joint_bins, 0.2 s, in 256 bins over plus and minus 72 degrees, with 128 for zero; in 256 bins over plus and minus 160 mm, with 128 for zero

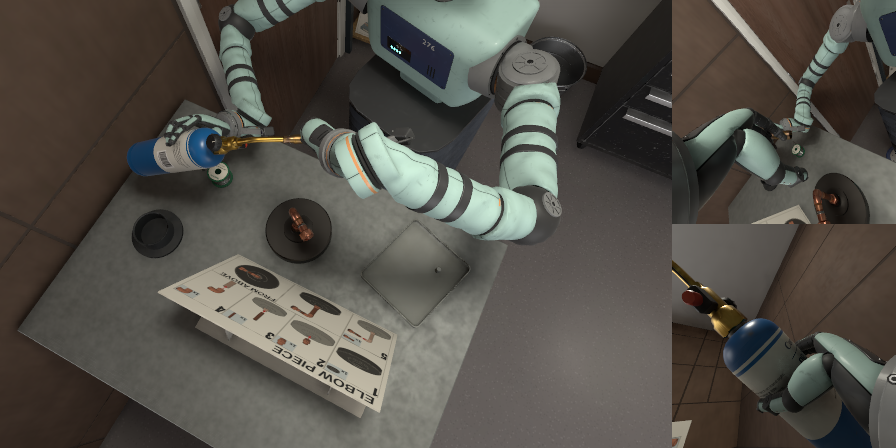R joints 47 49 -48 109 92 71 -50, 598 -154 274, 89 44 12, 15 -53 83, 65, tips 12 3 104, 16 82 106, 2 78 105. L joints 98 55 -47 87 157 -100 3, 459 65 364, -9 -12 -99, 4 99 -12, 30, tips 13 -10 105, 13 -68 105, 5 -36 62. Torso joints 233. Base. Camera 689 314 979, -23 -22 -95, -68 74 -1

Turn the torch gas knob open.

124 125 129 132 120 133 115 158 128 128 128 128 128 128 128 128 128 135 113 123 109 137 115 125 97 128 128 128 128 128 128 128 128 128 128 128 128 128
